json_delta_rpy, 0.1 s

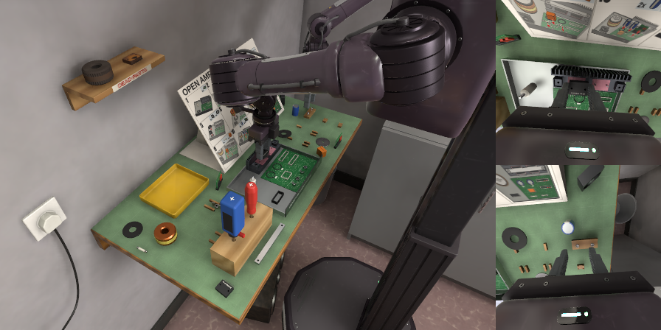R 405 -351 66, 0 0 -100, -1 -100 0, 41. L 424 -19 59, 0 1 -100, -1 -100 -1, 35. Base. Camera 33 731 804, 37 -62 -69, -86 -51 -1

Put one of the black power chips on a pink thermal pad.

{"right": {"position": {"x": 0.0, "y": 0.4, "z": 0.1}}, "left": {"position": {"x": 0.0, "y": 0.5, "z": -1.0}, "grip": 0.25}}
